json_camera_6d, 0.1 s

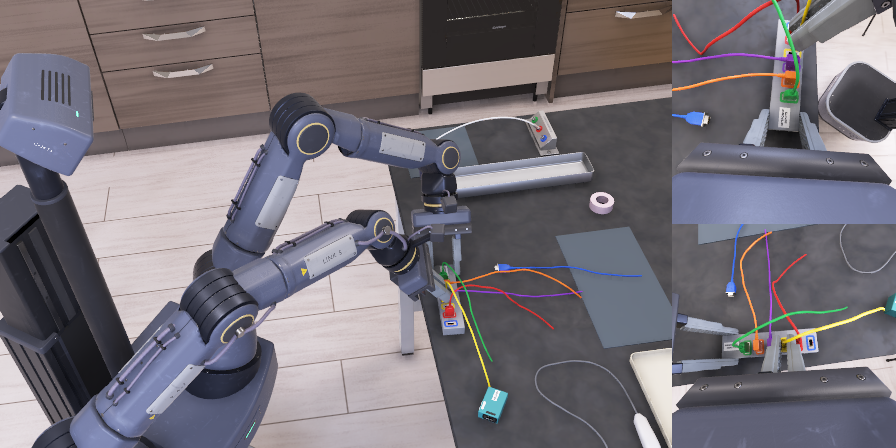R 203 127 1496, 66 53 54, 3 69 -72, 8. L 213 90 1592, 8 98 19, -100 8 2, 40. Camera 1204, -7 -72 -69
{"right": {"position": [0.203, 0.127, 1.496], "rotation": [0.752, -0.491, -0.440, 0.032, 0.694, -0.719], "gripper": 0.008}, "left": {"position": [0.213, 0.090, 1.592], "rotation": [-0.006, 0.187, -0.982, -0.997, 0.077, 0.020], "gripper": 0.040}}

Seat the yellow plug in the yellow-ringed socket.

{"right": {"position": [0.206, 0.133, 1.501], "rotation": [0.748, -0.497, -0.439, 0.042, 0.696, -0.717], "gripper": 0.000}, "left": {"position": [0.213, 0.090, 1.592], "rotation": [-0.005, 0.186, -0.983, -0.997, 0.076, 0.020], "gripper": 0.000}}
